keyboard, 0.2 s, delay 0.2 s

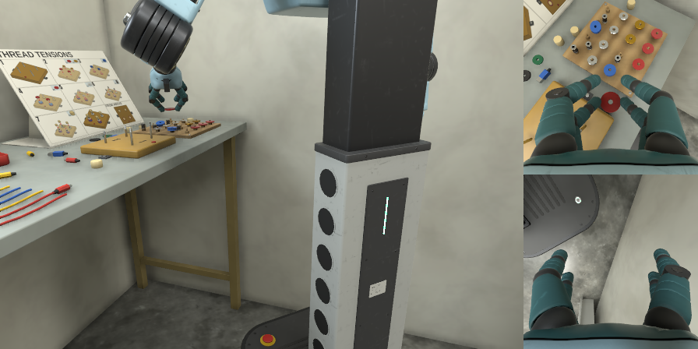R 356 548 1037, -8 98 20, 1 -20 98, 112, tips 19 -66 131, 19 66 131, -19 66 131, -19 -66 131. L -273 124 1055, -14 76 63, 97 -1 22, 26, tips 19 21 131, 19 -21 131, -19 -22 132, -19 22 132. Base. Camera 1076, 0 31 95, 100 1 0

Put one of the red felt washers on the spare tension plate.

L> a23 f5 s45 q6 middle 0 0 -1 ring 0 -1 0
